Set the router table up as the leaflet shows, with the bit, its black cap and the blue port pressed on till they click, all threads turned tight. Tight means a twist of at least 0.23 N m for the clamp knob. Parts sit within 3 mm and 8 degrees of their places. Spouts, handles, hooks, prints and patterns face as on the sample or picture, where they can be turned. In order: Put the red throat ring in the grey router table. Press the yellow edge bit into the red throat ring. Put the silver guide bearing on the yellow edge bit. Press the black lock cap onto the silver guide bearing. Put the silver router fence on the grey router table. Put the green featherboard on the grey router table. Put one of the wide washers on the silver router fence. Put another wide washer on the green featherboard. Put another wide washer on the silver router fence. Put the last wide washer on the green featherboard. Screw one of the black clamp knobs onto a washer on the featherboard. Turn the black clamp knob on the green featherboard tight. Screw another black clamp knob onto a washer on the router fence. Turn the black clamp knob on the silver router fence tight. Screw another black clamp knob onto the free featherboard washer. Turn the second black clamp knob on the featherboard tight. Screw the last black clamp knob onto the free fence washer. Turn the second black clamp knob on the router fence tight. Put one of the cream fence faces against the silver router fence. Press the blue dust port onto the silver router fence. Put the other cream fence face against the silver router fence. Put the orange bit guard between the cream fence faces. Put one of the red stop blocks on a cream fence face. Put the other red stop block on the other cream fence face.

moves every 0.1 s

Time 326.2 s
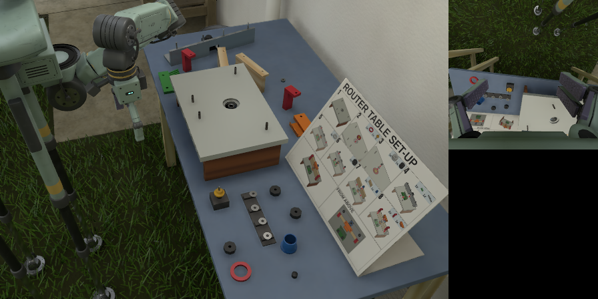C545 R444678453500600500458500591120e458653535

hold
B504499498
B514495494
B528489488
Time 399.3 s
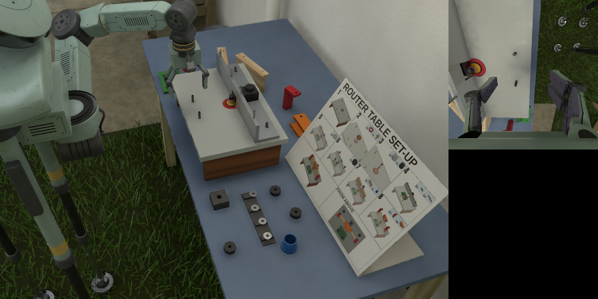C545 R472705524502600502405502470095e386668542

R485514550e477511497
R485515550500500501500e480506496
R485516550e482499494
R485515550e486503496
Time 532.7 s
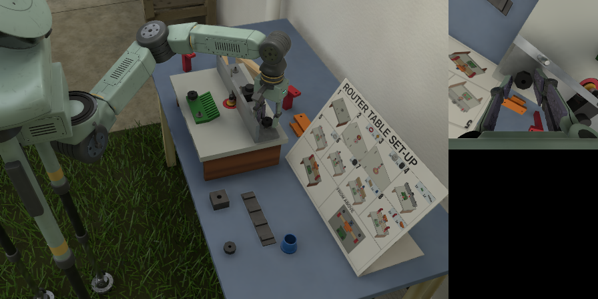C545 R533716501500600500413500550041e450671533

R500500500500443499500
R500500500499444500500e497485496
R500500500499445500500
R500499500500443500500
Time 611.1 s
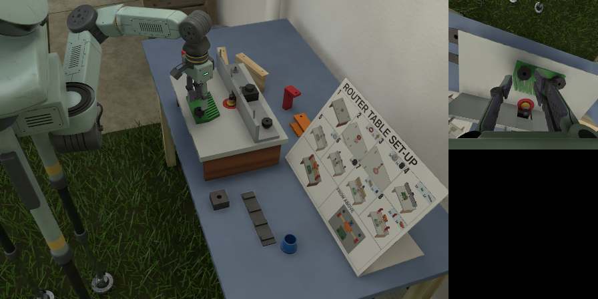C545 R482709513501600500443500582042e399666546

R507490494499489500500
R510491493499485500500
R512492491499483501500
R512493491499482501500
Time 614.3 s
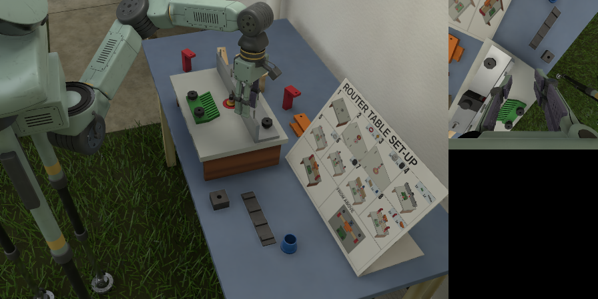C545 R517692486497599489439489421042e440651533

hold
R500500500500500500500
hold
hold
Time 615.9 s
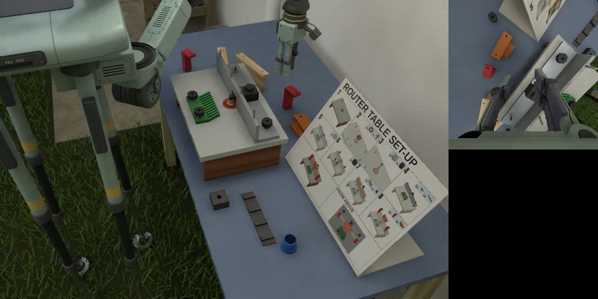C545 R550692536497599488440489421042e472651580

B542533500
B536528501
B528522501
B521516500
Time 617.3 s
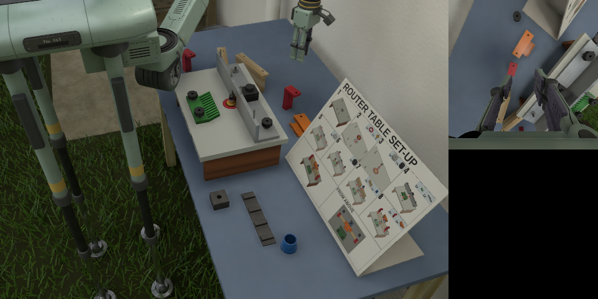C545 R562692553497599488440489421042e485651600

R503501498500495501500
R506502496500492501500e508505499
R508504494500489501500e512512500
R510505492499485502500e512508498
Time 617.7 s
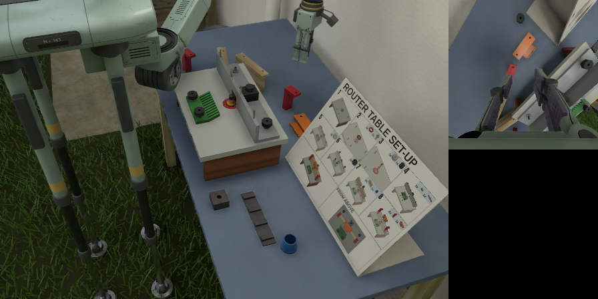C545 R564693552497599488449488415042e488653599

R512505492499483503500
R512505491500482503500
R512506491500481503500
R512506490499481502500e514507496
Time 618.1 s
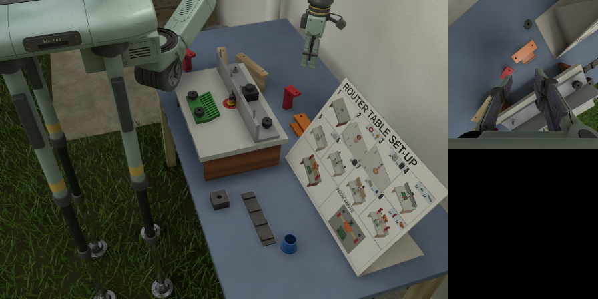C545 R569695548495599486474486405042e493652596

R513506491499481503500e515512497
R513506491500481503500e514506494
R512506491500482503500
R512505490500482503500
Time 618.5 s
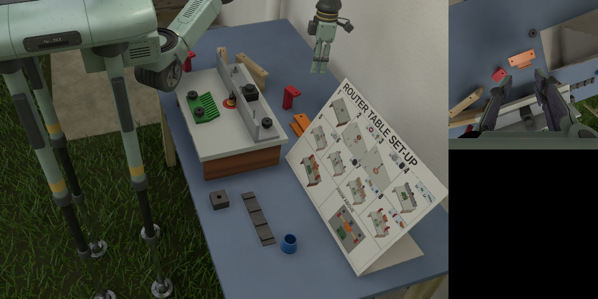C545 R574697544495599484502484401042e498655594

R512506491500481503500
R513506491500481503500
R513506491500481503500e512505493
R512506491500482503500e514512495
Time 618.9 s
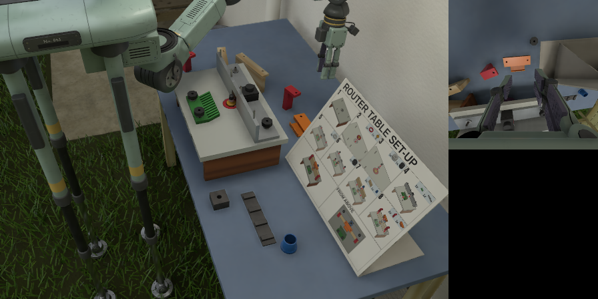C545 R580700540495598483530485406042e503655590

R512506491499482504500
R512506491499481504500
R513506491500481503500
R513506490500482503500
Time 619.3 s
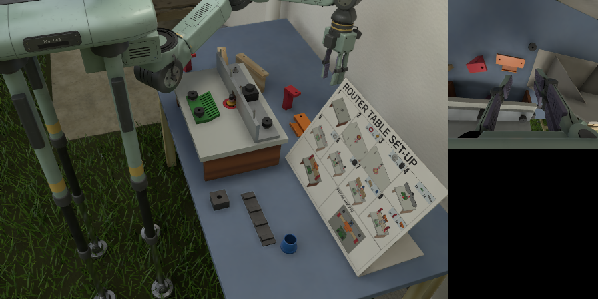C545 R585703536494598481556487418042e508657587

R512505491500482504500
R512505491500482504500
R512506491500481504500
R512506491500482504500
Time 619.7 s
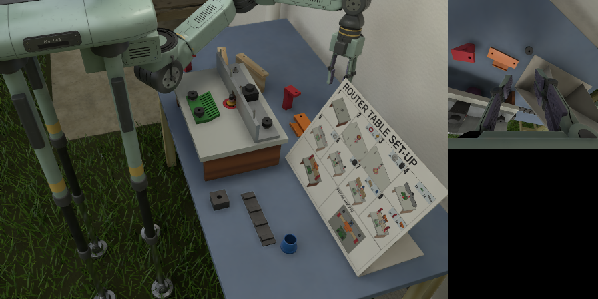C545 R590705532493598479577491436042e513657583

R512506491500482504500
R512505492500484503500
R511505493500485503500
R508506493500487503500
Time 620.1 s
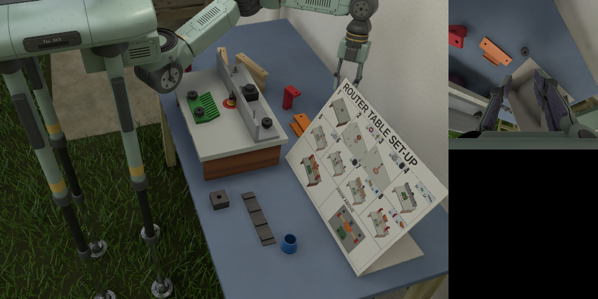C545 R595707529493597477590496457042e517658578

R506507495500490503500
R505508496500492502500
R505509497500494501500
R503508498500496501500
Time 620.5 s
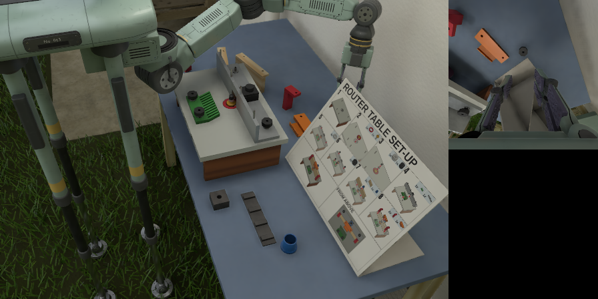C545 R598711527493597477595500469042e519659576

R501506499
hold
hold
hold
hold
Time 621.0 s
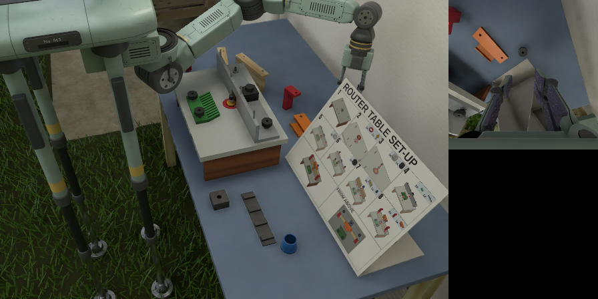C545 R598712527493597476595500470042e519660576

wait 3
R500500500501498500500
R500500500501495500500
R499499500501492500500
R499499501501489500500e497501505
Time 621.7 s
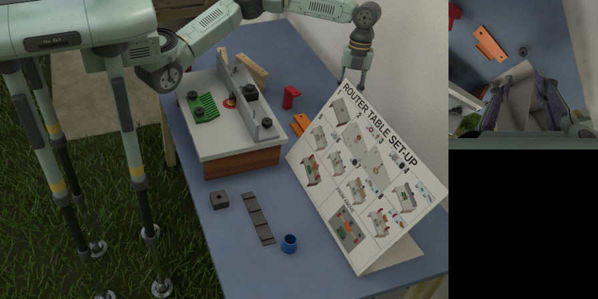C545 R598712527494597477597500477042e519659576

R499498501502486500500e498504506
R499498500502483500500
R499498499502482500500e496500505
R499498500502482500500e497503506
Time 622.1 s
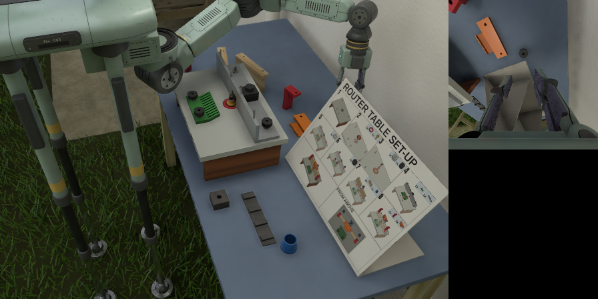C545 R597711527499598479600501500042e517659579

R499499500501481500500
R499498500501481500500
R498499500501481500500e495499505
R499504500501483499500e498508507
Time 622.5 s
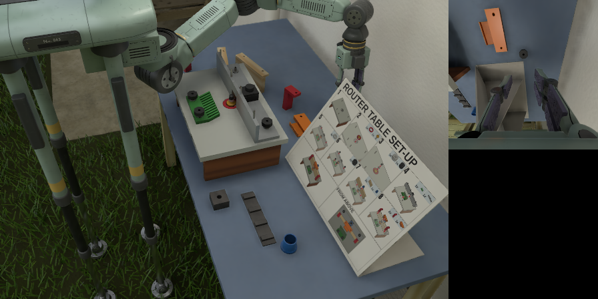C545 R597711527505598482596500527042e515658581

R500522500500488500500e500515508
R500539500500495500500e502518507
R500547500
R500545500
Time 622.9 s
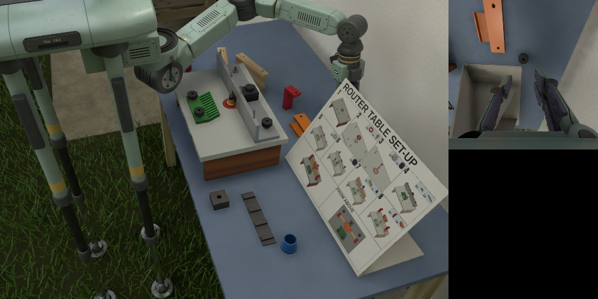C545 R597724527507598483593500538042e515665584

R500539500
R500536500e502510502
R499532500
R499528500
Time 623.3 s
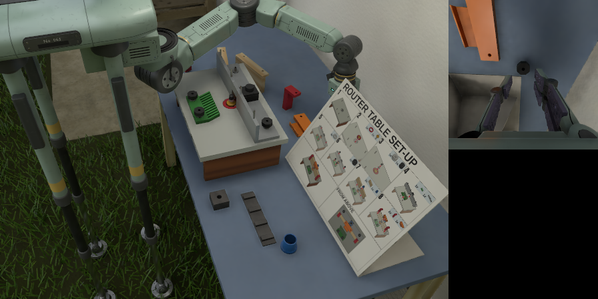C545 R597740527507598483593500537042e516671585

R500524501
R501520500
R500516500
R500513500
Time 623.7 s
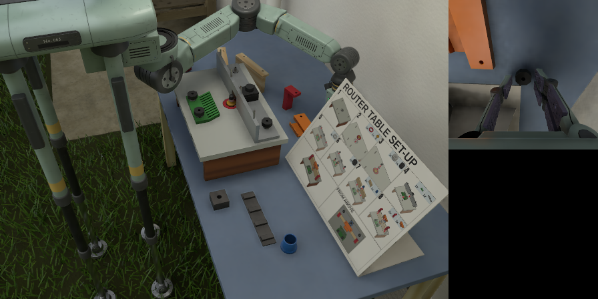C545 R597749527507598483593500537042e517675585

R500508500
R500505500
R500502500
hold
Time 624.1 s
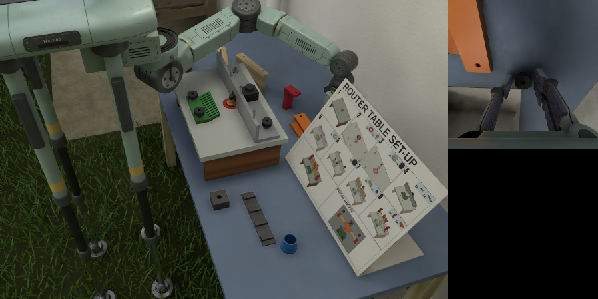C545 R597752527507598483593500537042e517676585

R500500500500500500479
hold
hold
hold
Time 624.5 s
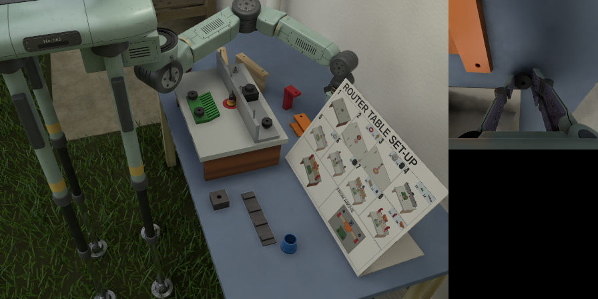C545 R597752527507598483593500537031e517676585

hold
hold
hold
hold
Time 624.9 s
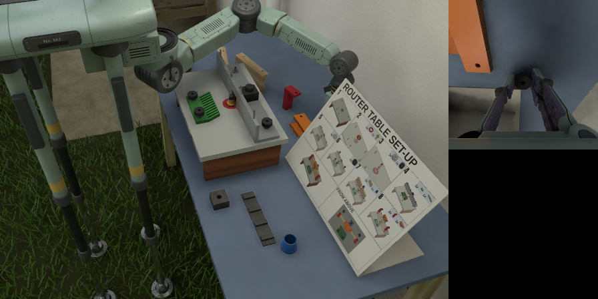C545 R597752527507598483593500537031e517676585

hold
hold
R500495500
R498488501
R493479504500501500500
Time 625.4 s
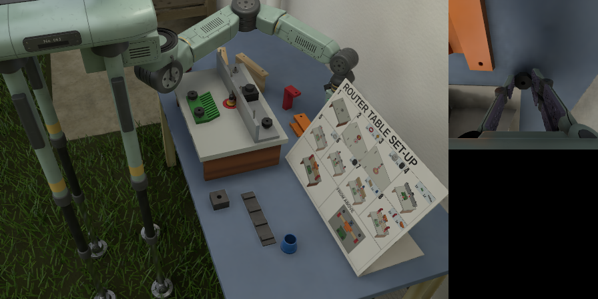C545 R596750527507598483593500537031e517675586

R487473507500502500500
R475471513500505500500
R465473518500507501500
R459475522500507501500
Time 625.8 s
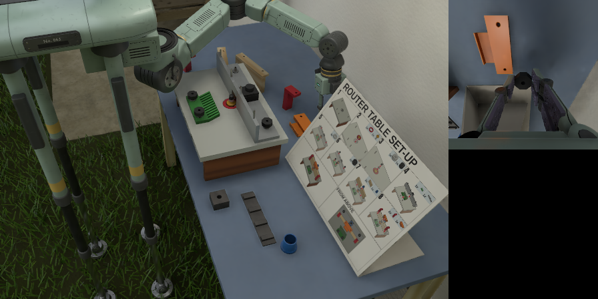C545 R587738532507598483595499532031e508668592

R456477523500507501500
R455478523500508501500
R456477523500508501500
R456478523500508501500e457494519
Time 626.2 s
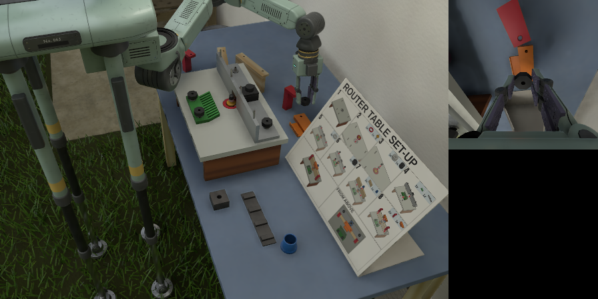C545 R566727543505598482598499520031e490662602

R456478523500508501500
R455478524500508501500
R456478523500508501500
R455478524500508501500
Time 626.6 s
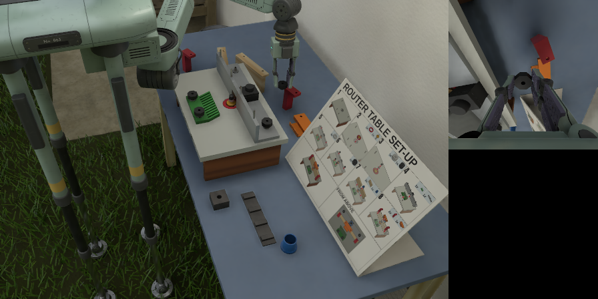C545 R547718553503598482600499508031e469659609

R456478524499508502500
R455477524499508502500
R455477523499508501500e455506503
R457478522500508501500e456508502
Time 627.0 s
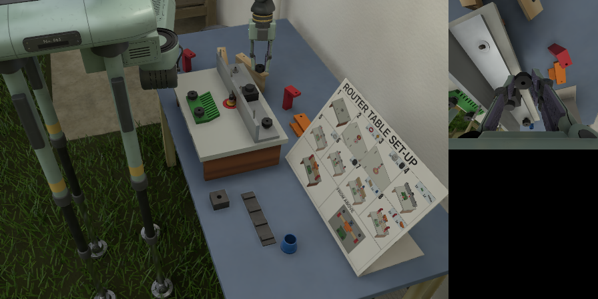C545 R528708563500598481600499497031e449660611

R458479522500508501500
R461484521499507501500
R466491518499506501500
R476504513500504501500
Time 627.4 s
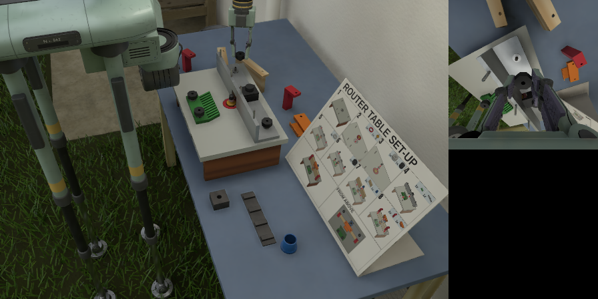C545 R512702571498598481599499488031e432664610

R485515508500503501500
R494519504
R499517502
R500511500
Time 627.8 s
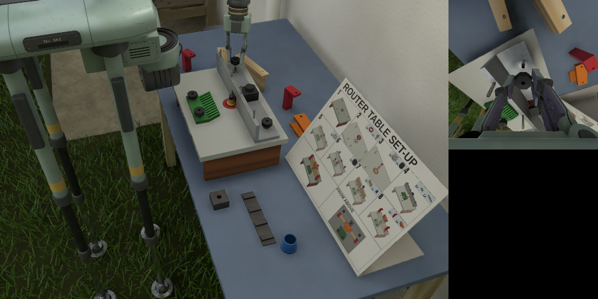C545 R510709572497598481599500486031e427668610

R500506500
R500502500
hold
hold
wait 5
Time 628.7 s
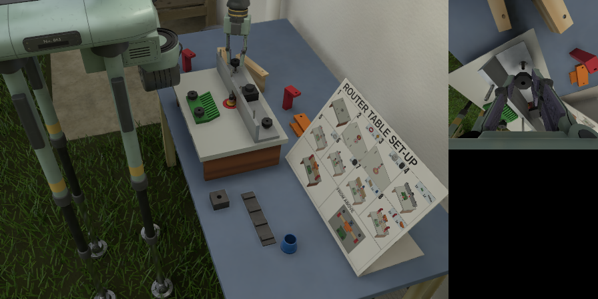C545 R510710572497598481599500486031e427669611

R500501504
R501502507
R501504507
R501505506
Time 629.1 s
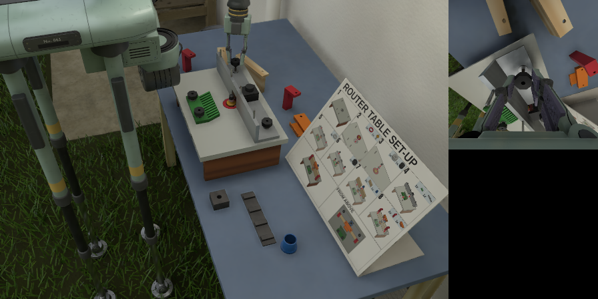C545 R510711574497598481599500486031e427670611

hold
R500502501
hold
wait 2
R500501500
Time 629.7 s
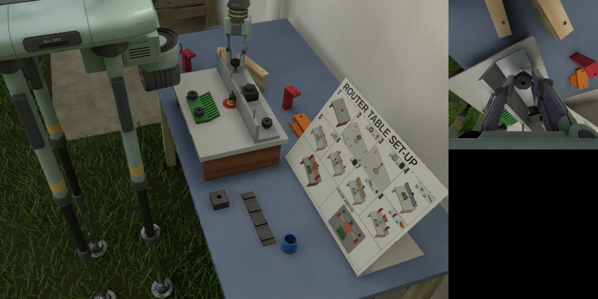C545 R510713575497598481599500486031e427671611

R500503499
R500504499
R500505500
R500505500
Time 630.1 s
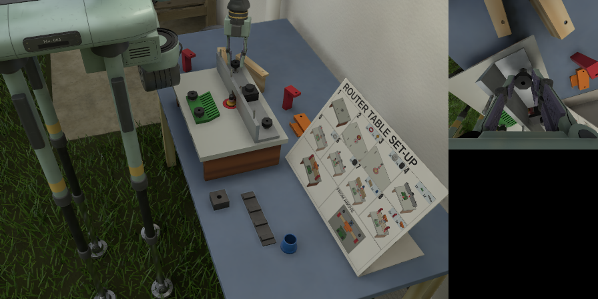C545 R510714575497598481599500486031e426671611

R500505500500499499500
R500505500
R500505500
R501504500
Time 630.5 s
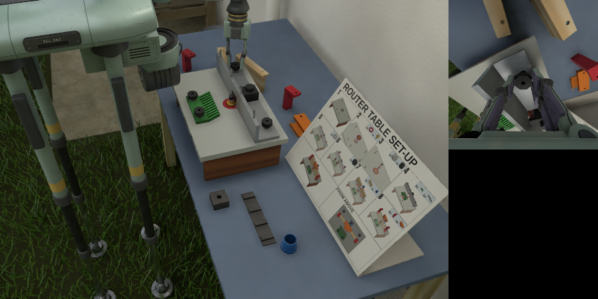C545 R510716575498598481599500487031e426672611

R500500500
hold
hold
hold
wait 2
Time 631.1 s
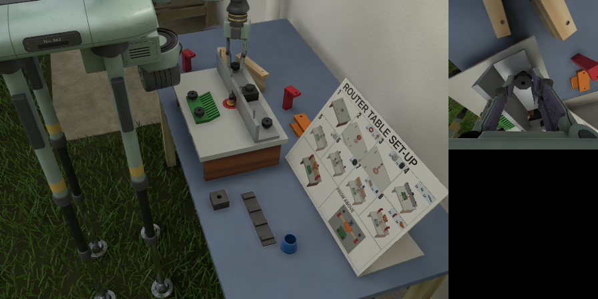C545 R510716575498598481599499487031e426672611

R500500500500500500510
hold
hold
hold
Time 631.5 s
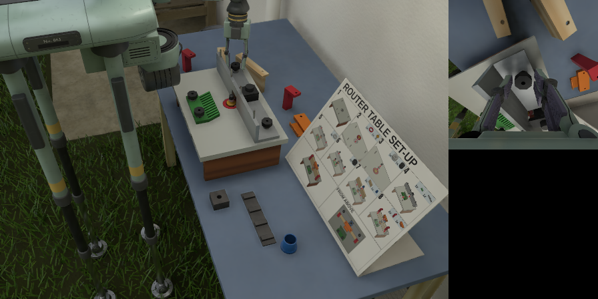C545 R510716575498598481599499487041e426672611

R500500500501501500500
R500500500502500500500
R500500499504500500500
R500500498507500499500
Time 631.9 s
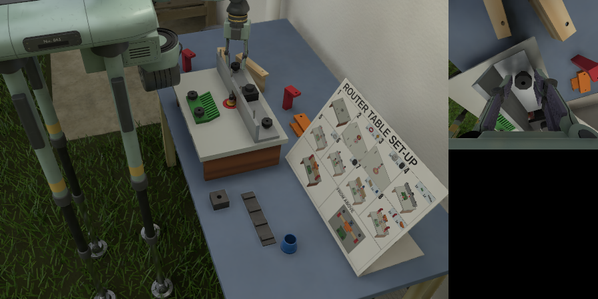C545 R510716575498599484599500486041e426671611

R500500498509500499500
R499500499508500499500
R499500499507500499500
R500500499506500499500
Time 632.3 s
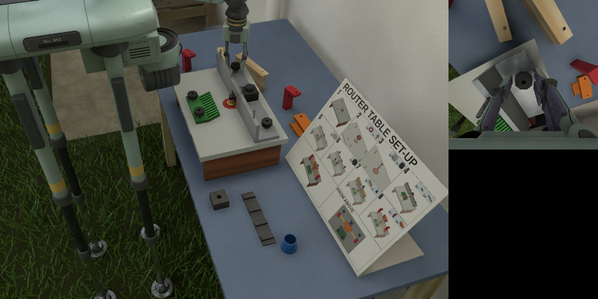C545 R510716574500600497599500486041e427667610

R500500499504500500500
R500500499502500500500
R500500500501500500500
hold
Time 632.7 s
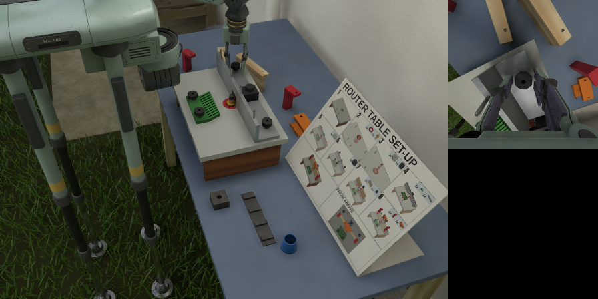C545 R510716574500600500599500486041e427665609

hold
R500500500500500500487
hold
hold
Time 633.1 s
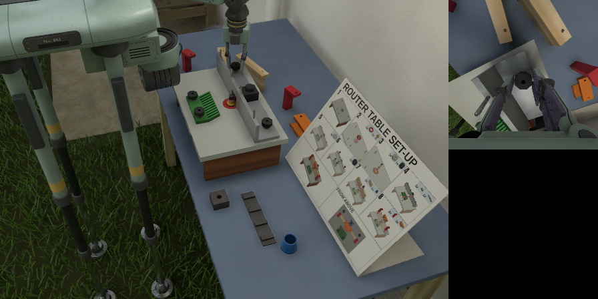C545 R510716574500600500599500486035e427664609

hold
R500500500500500500494
hold
R500500500500507500500
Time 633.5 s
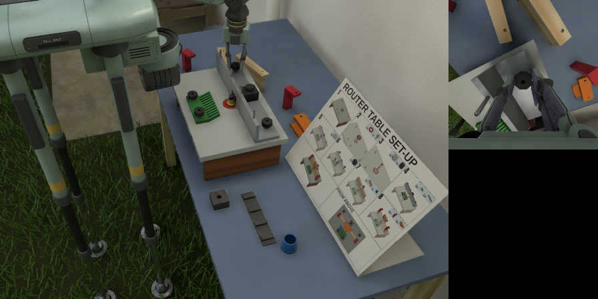C545 R510716574500600500599500486031e427664609

R500500500500527500500
R500500500500546500500e504516506
R500500500500553500500e502511504
R500500500500555500500e501506502
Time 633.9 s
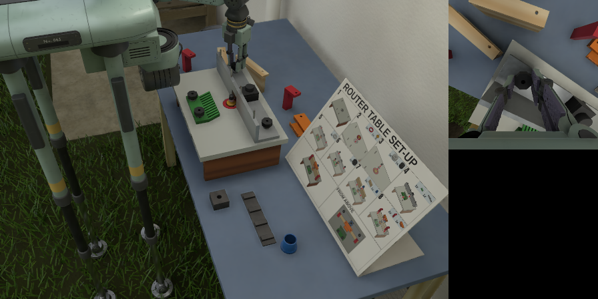C545 R510716574500600500570500428031e429669611

R500500500500556500500e500504501
R500500500500555500500e498498499
R500501500500554500500e500503501
R500501500500555500500e500501500
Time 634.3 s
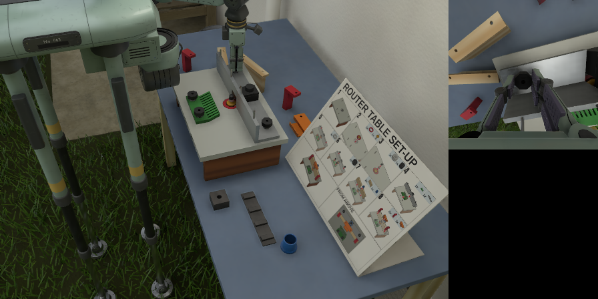C545 R510716574500600500506500400031e429670611

R500501500500555500500e500503501
R500501500500555500500e499498499
R500501500500555500500e499498499
R500501500500554500500e499501500
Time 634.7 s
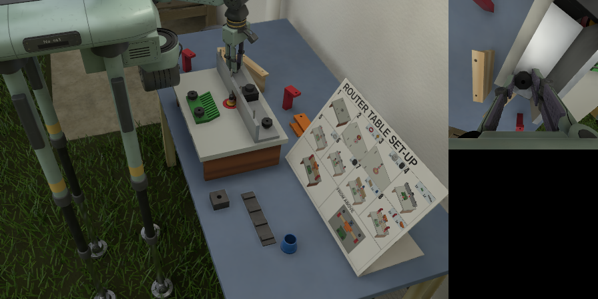C545 R510716574501600500425500434031e429670611

R500501500500556500500e501503501
R500501500500555500500e501503501
R500501500500556500500e500497499
R500501500500555500500e500500500
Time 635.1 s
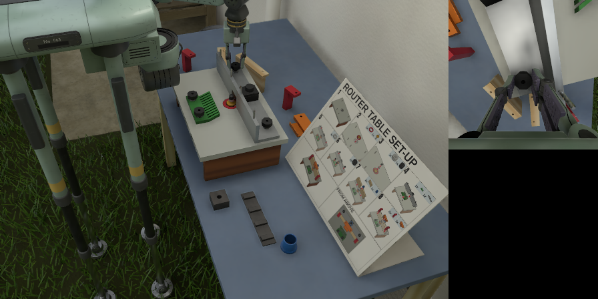C545 R510716574500600499400500510031e429671611

R500501500500555500500e499499500
R500501500500554500500e502504501
R500501500500555500500e501500500
R500501500500555500500e500499500
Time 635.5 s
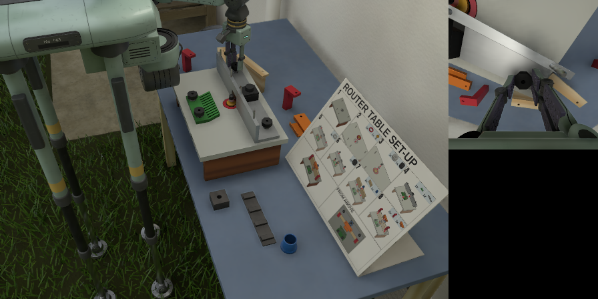C545 R510716574500600499430500572031e429671611

R500501500500555500500e500499500
R500501500500556500500
R500501500500556500500e507523507
R500502500500550500500
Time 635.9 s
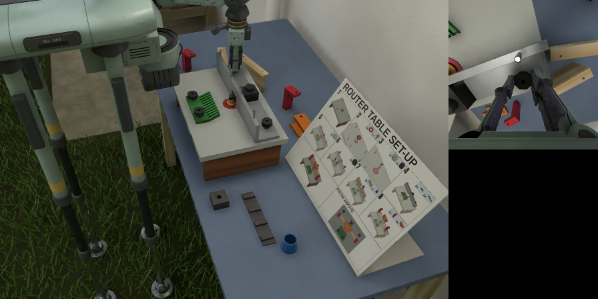C545 R510716574500600500514500599031e431675613

R500501500500536500500
R500501500500519500510
R500501500500508500500
R499501501
